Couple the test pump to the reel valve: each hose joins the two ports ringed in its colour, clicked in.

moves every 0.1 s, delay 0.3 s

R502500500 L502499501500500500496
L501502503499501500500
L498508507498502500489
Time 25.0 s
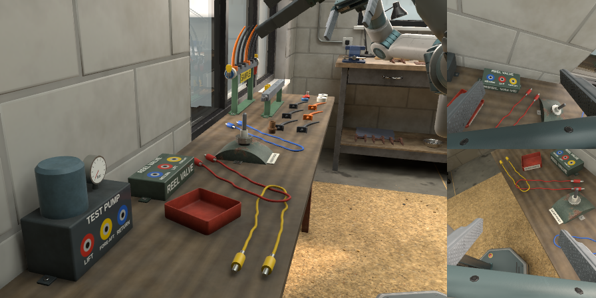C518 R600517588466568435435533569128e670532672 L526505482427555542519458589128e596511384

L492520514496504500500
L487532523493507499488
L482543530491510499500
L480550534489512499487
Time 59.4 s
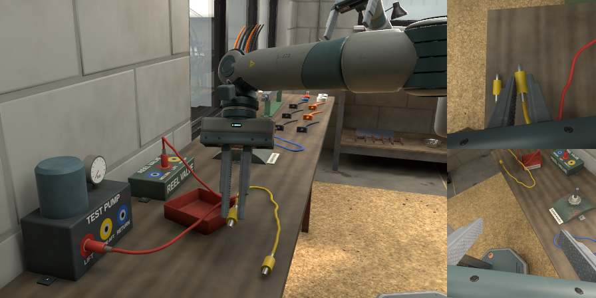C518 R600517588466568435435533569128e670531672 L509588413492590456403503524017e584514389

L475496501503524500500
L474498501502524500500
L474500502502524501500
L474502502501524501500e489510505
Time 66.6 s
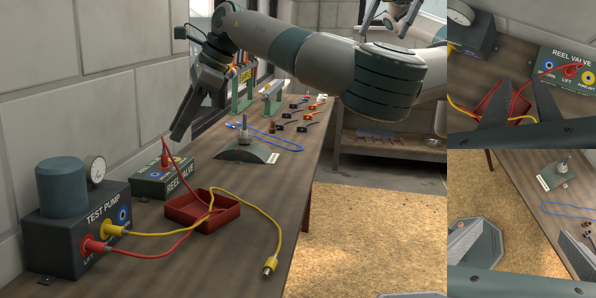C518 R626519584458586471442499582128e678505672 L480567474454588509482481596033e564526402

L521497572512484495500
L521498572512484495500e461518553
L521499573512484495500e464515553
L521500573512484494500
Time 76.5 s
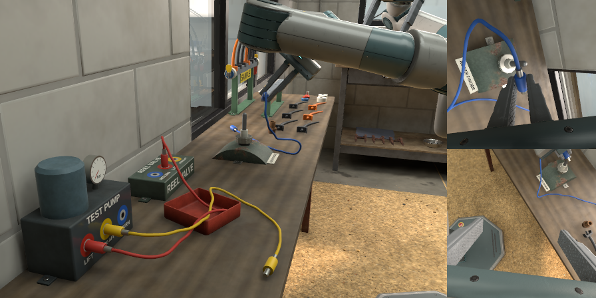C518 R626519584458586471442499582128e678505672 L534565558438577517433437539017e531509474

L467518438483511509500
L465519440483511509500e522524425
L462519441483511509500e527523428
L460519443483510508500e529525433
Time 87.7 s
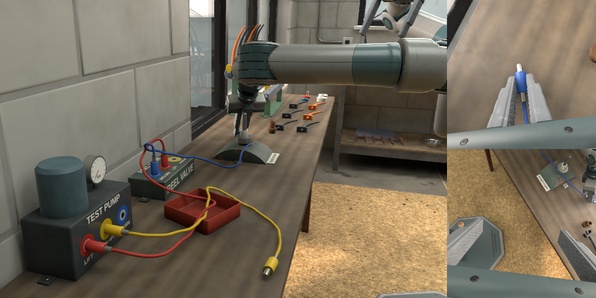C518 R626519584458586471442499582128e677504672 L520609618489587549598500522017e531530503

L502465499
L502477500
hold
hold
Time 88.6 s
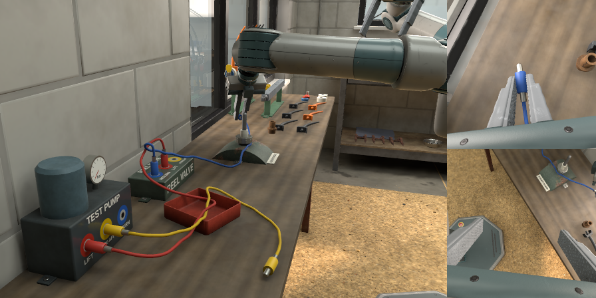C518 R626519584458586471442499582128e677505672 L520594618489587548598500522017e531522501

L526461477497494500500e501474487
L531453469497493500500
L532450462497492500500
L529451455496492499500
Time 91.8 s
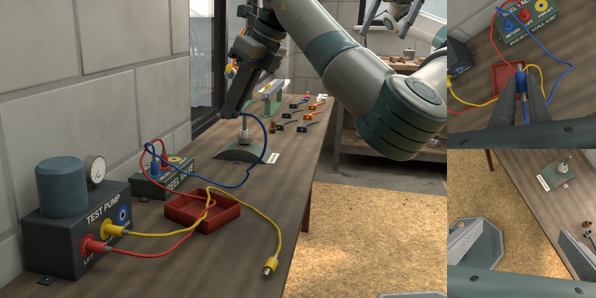C518 R626519583458586471442499582128e678505673 L506559465460590516559513579017e576539394

L461538449499491504500
L460541455499491504500
L461541461499491504500e502503499
L464540470499491504500e496500502
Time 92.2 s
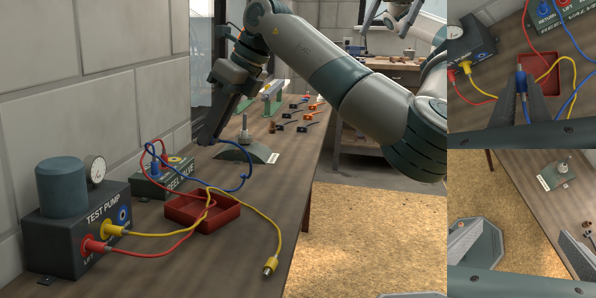C518 R626519583458586471442499582128e678505673 L493569447457589511551515585017e583545390

L468539478499492504500e492499504
L470538486499492504500
L472537491499492504500
L474535494500492504500
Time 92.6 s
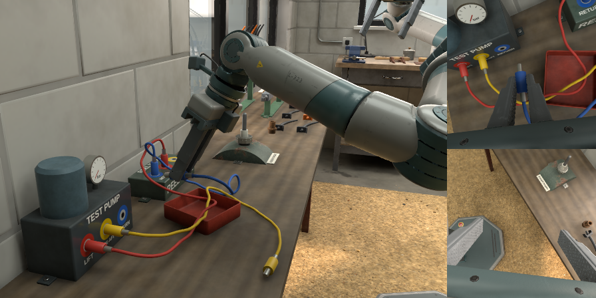C518 R626519583458586471442499582128e678505673 L481583436453588505542517589017e585546389

L476532495500492504500
L481526496500494504500
L487519498500496503500
L493511499
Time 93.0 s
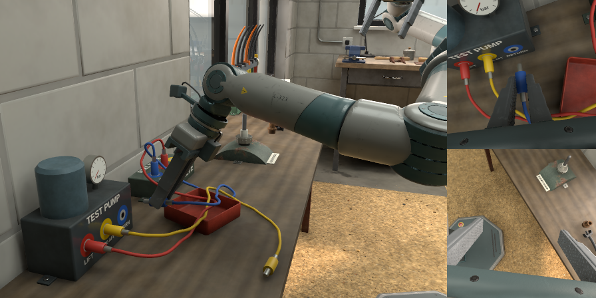C518 R626519584458586471442499582128e678505673 L472595432449586500533519593017e582544390

hold
hold
hold
hold
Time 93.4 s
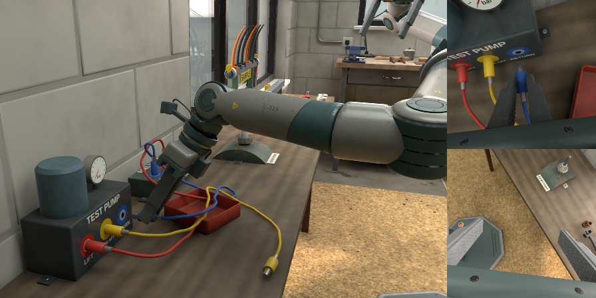C518 R626519583458586471442499582128e678505673 L468600432447585498529520594017e581543391

hold
hold
L502499502
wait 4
L496500503501500500500
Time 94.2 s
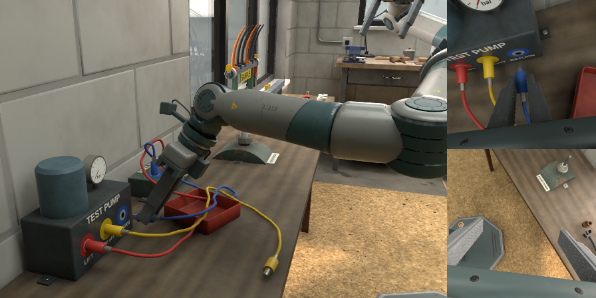C518 R626519584458586471442499582128e678505673 L468600432447585498529520594017e580543391

L490501505
L486501506
L486501506
L486500505500500501500
L486499505
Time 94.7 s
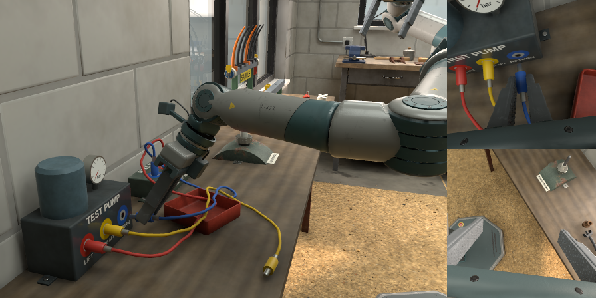C518 R627519583458586471442499582128e678505673 L466600433447585499529519594017e578541393

L485500506501500502500
L483501506501500503500
L480501506501501504500
L477501507501501505500
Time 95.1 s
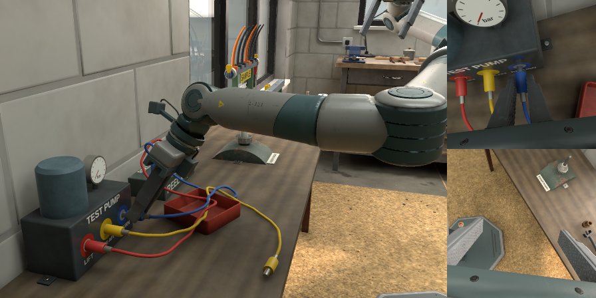C518 R627519583458586471442499582128e678505673 L462600434447585499528519594017e574539395

L477501506
L478501506
L484501504500500504500
L494499502500500502500
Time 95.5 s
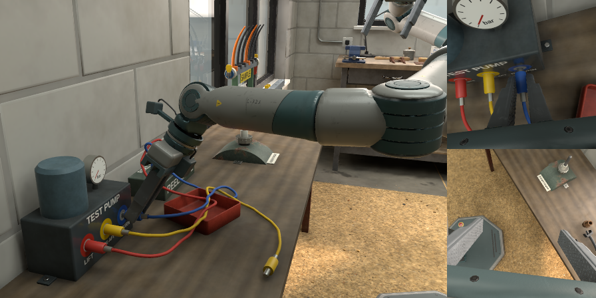C518 R628519583458586471442499582128e677505672 L461600434447585499528518594017e573537396

L502498501500500501500
L506498500500500500500
L506498501
hold
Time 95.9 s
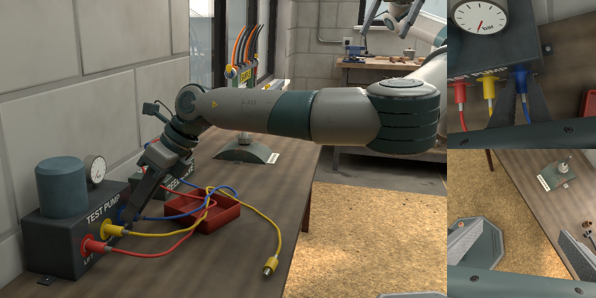C518 R626519583458586471442499582128e677505672 L459601435447585499528518594017e573538396

L505498502
hold
hold
hold
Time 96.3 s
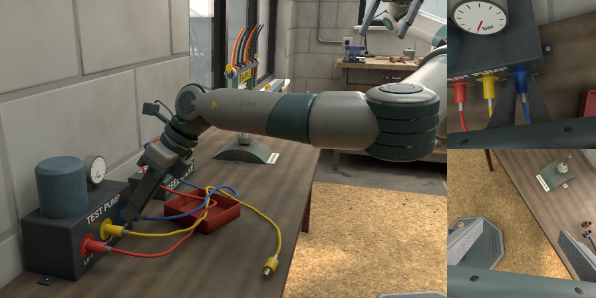C518 R626519584458586472443499582128e678505673 L459601435447585499528519594017e573538395

L506498501500500499516
hold
hold
hold
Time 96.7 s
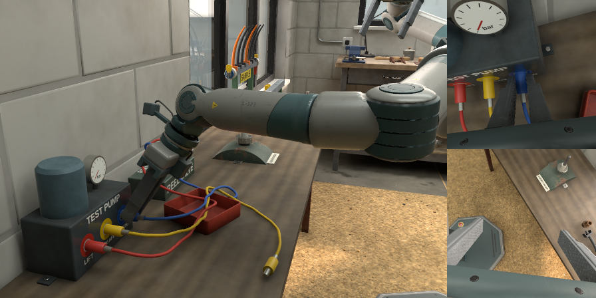C518 R626519584458586471443499582128e678505673 L459601435446584499528519594018e574538395

L503498501
L506493501
L513483501
L520472500500499500500
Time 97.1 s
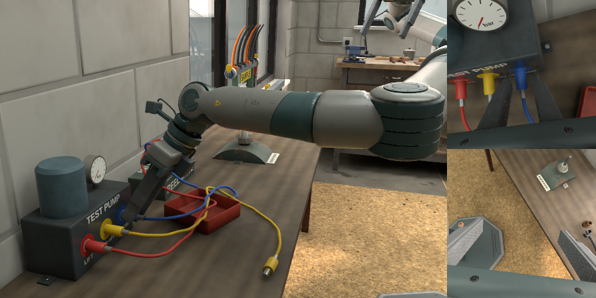C518 R627519584458586471442499582128e678505673 L461600434447585499528519594033e574538395

L525465500501495499500
L527462499502490498500
L529465497503485497500
L532470494504481496500e497500502
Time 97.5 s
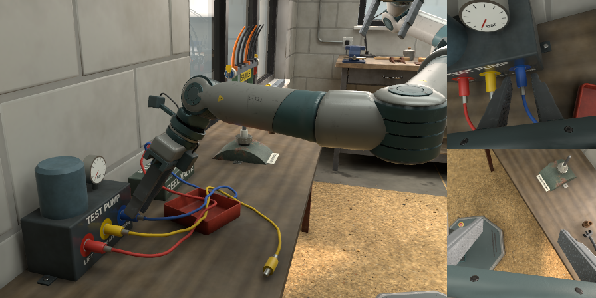C518 R626519583458586471442499582128e678505673 L464594434447585499527518594033e577540393

L535476492505478496500e499503501
L538482491505477496500
L541488489504476496500
L543492489504476497500
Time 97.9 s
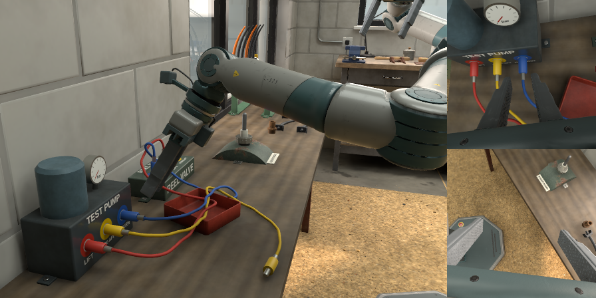C518 R626519584458586471442499582128e678505673 L473584433450587493512514598033e579541392

L544496488503475497500
L544500488503475498500e507506497
L544503487502475498503e506508498
L543505487502475499500e509507496
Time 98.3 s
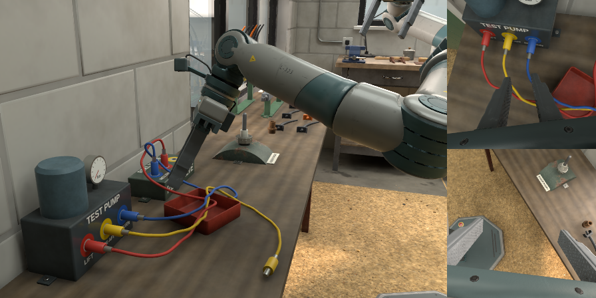C518 R626519583458586471442499582128e678505673 L486580430456589486486509599033e583543390

L543507487502475499500e512499493
L543509487502475500500e513490492
L542510486501475500500e513483491
L542512486500476501500e515480490
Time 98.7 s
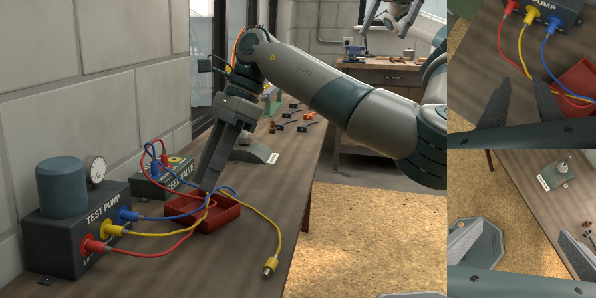C518 R626519584458586471442499582128e678505673 L499580426463590477460507591036e588546388

L541514486500476501503e514478491
L540516486500476502500e512476493
L537518486500475503500e509476495
L534520486499475503500e507477495
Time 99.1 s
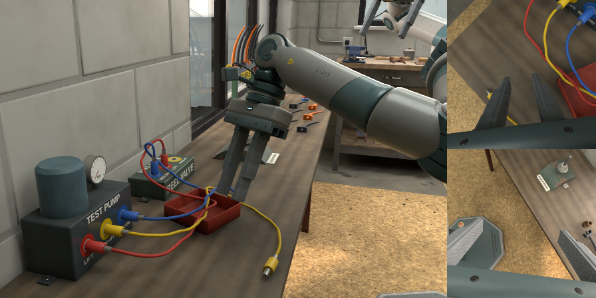C518 R626519584458586471442499582128e678505673 L512584421469590469436505577038e595542384

L529521487499476504503e502479498
L524521488498477504500e495481501
L519519490498480504500e491484503
L513515492498484503500
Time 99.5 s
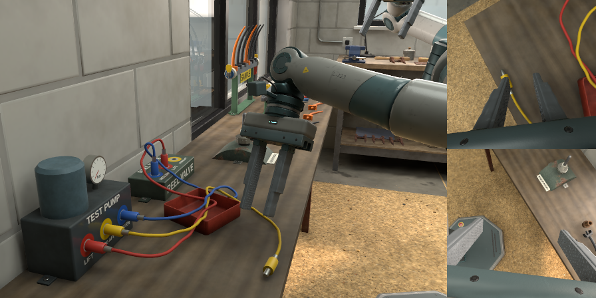C518 R626519583458586471442499582128e678505673 L523590416476589461418503557042e600535381

L508510495499489502500
hold
hold
hold
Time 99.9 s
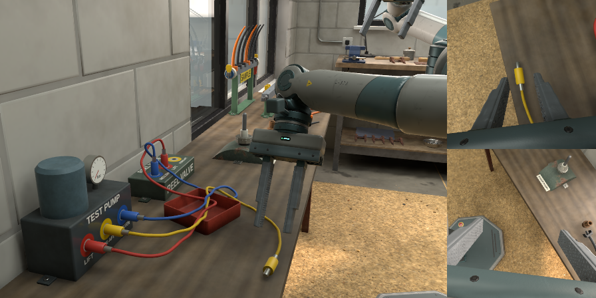C518 R626519584458586471442499582128e678505673 L529596413482587454407500538042e600531381

hold
L501505498500501501496
L500511495500502501489
L499520490
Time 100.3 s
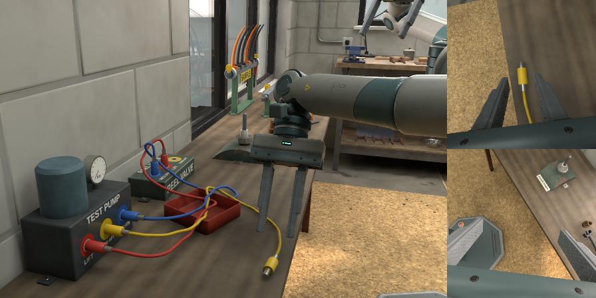C518 R626519583458586471442499582128e678505673 L529597413483587453406500534042e600531381

L497526487500503500500
L497528489
L498526492e492502504
L500520496
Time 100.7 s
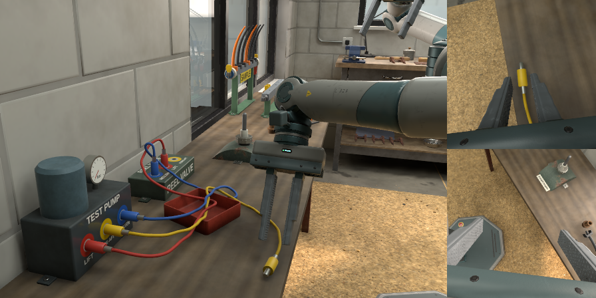C518 R626519584458586471442499582128e678505673 L529602410482587454407500536031e601530380

L501514498
hold
hold
L501501500
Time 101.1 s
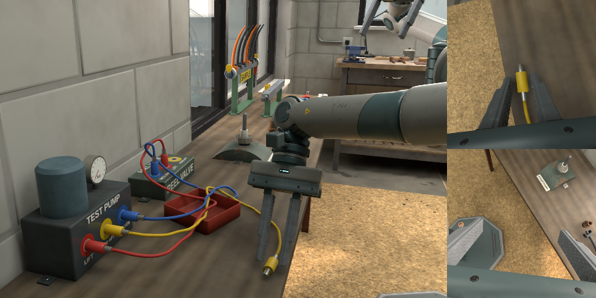C518 R626519584458586471442499582128e678505672 L528609408481587454407500537031e601530380

L501500500500500500469
hold
hold
hold
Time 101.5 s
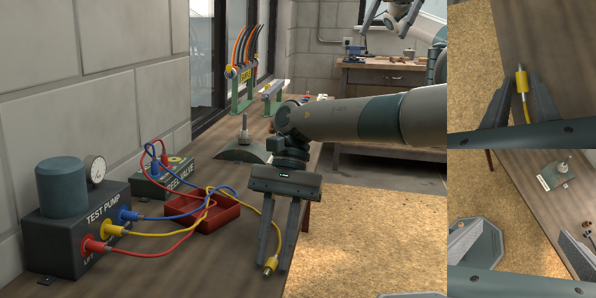C518 R626519584458586471442499582128e678505672 L528610408481587454407500537022e601530380

L502499501
L502494501
L502486501
L502473500
L502461500e498501501
L501459500e496501501
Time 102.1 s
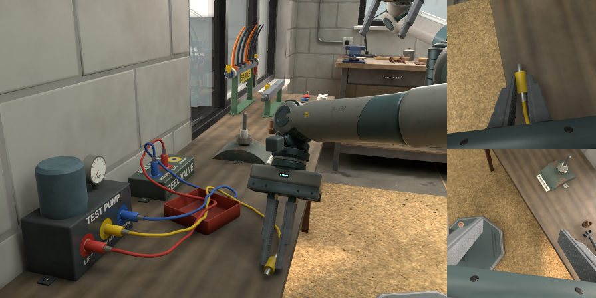C518 R626519583458586471442499582128e678505672 L528609408481587454407500538016e602530380

L501464500e494502502
L502477500
hold
hold
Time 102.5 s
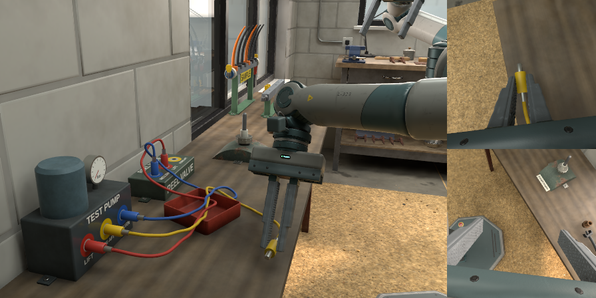C518 R627519583458586471442499582128e678505673 L528598408481587454407500538016e604530380

hold
hold
hold
hold
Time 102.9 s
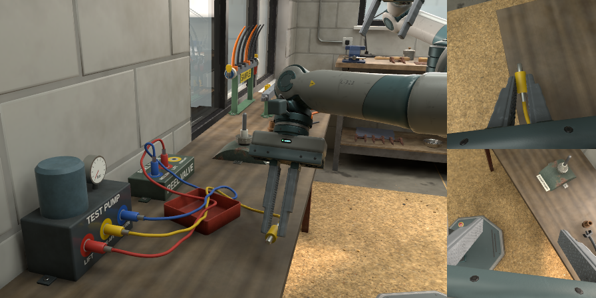C518 R626519583458586471442499582128e678505673 L528594408481587454407500537016e604530380

L501500500
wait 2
L500494502501499502500
L499486505503498505500
L496474510507495509500
L493464516510493512500e497496500
L490457523512491514500e492496502
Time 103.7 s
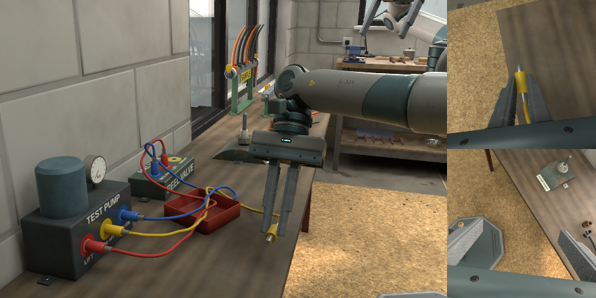C518 R626519583458586471442499582128e678505673 L527593408480587455407498537017e604530380

Re490503497 L486456529514490515500e487492504
L483459536515489515500e480492507
L480462541516489515500
L478467546516489515500
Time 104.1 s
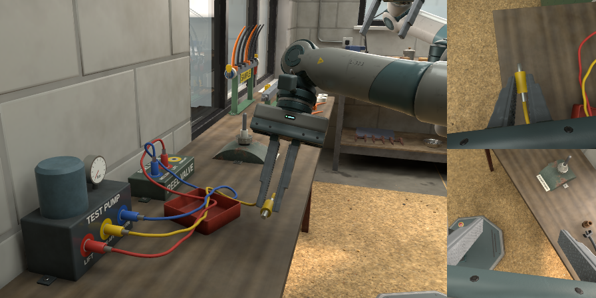C518 R627519583458586471442499582128e678505673 L524580415471588463406481527017e605529379

L477471548517489515500
L476475551517489515500
L476478553518489514500e463504516
L475481554518489513500e463503516
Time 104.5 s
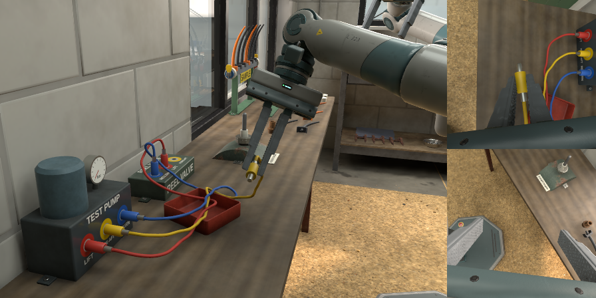C518 R626519584458586471442499582128e678505673 L517569428461588474408462510017e598528382

L475484554519489513500e463502518
L474487555519489513500e464501517
L474490555519490512500
L474492556520490512500
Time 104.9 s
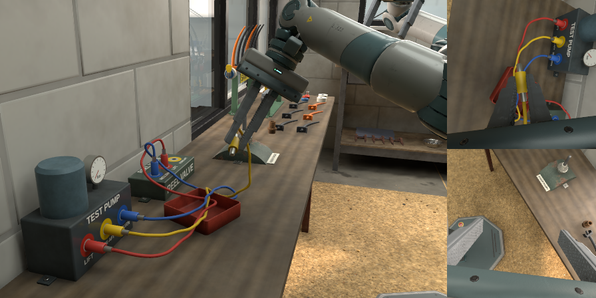C518 R626519584458586471442499582128e678505673 L508563445450586486415449490017e588529386

L474494556520491511500
L475496556521491511500
L475499556521491510500
L475501555521491510500
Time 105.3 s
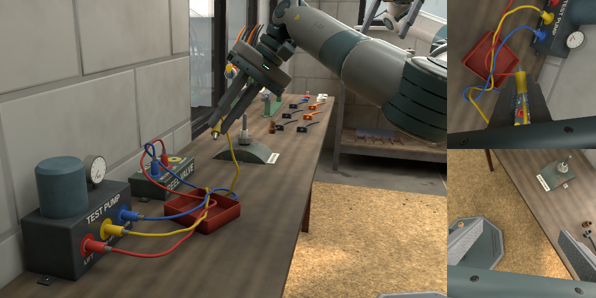C518 R626519584458586471442499582128e678505673 L499560463440580497425442468017e578529392

L475503555521492510500
L475506555522492509500
L476509554522493509500
L476512553523493508500
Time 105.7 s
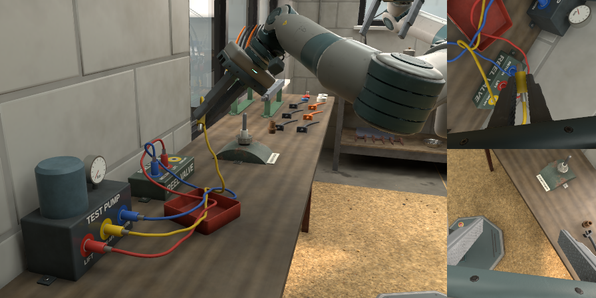C518 R626519584458586471442499582128e678505673 L491561481431572508435444448017e570528398

L477515552523493508500
L478520550523493508500
L479524547523494508500
L481528543523495507500
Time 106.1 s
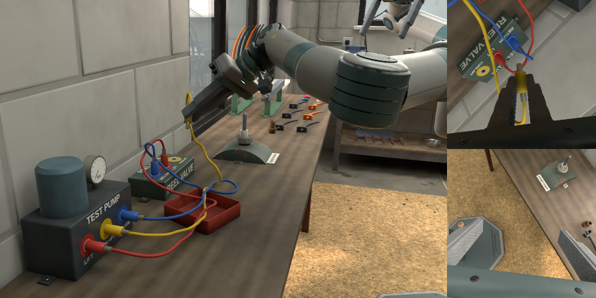C518 R626519584458586471442499582128e678505672 L482564498424562519445454430017e562529405

L484529537524495507500
L488531529524496506500e485511517
L492530522524496506500
L494529517523497506500
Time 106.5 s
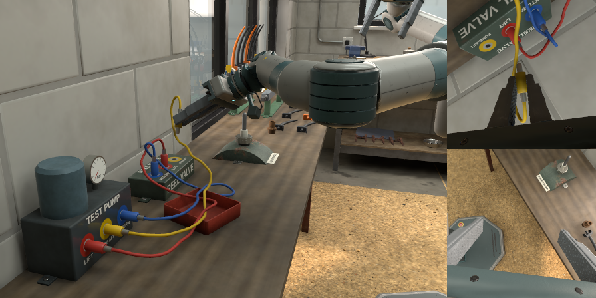C518 R626519584458586471442499582128e678505672 L475573512418550528454470417017e555532412

L496527513522497505500
L498522510518498504500
L499516507513499503500
L501509504
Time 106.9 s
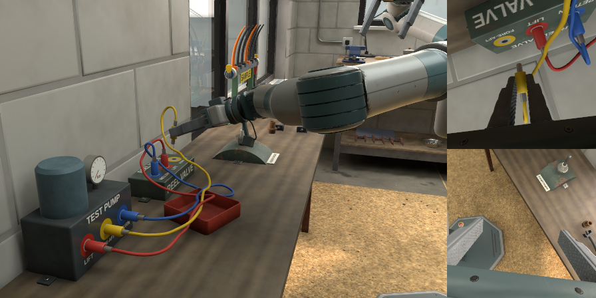C518 R626519583458586471442499582128e678505672 L472582518414537535459490409017e553535415

L501504502504500501500
hold
hold
hold
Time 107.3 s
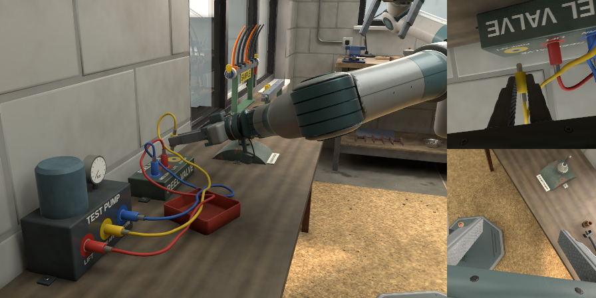C518 R626519584458586471442499582128e678505672 L471586520413530538460499409017e552538416

hold
L502501500498500496500
L502504500497500493500
L502506501495500490500
L502507501495500488500
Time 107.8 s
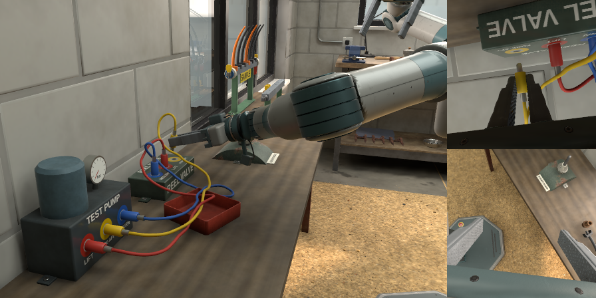C518 R626519584458586471442499582128e678505672 L471587520413531538460500409017e552538416

L502507501495500488500
L503508500495500488500
L502509500
L502512500
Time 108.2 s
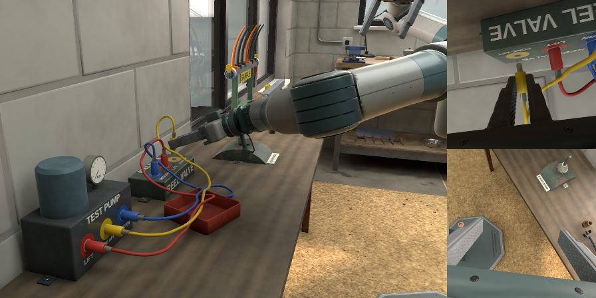C518 R626519584458586471442499582128e678505672 L471589520417543536460500408017e551536417

L501514500499500498500
L502517500
L502519501499500498500
L502525501
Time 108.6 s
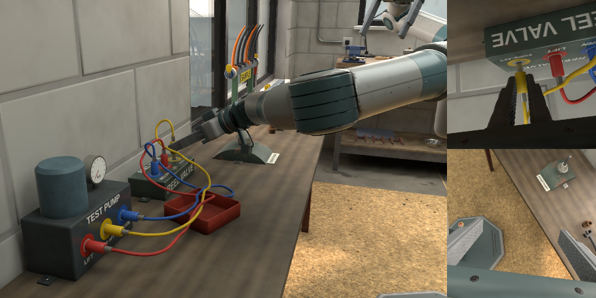C518 R626519584458586471442499582128e678505672 L471593520421550535460500408017e551536418

L501529501498501496500
L501531500498501494500
L501532500
L501529500
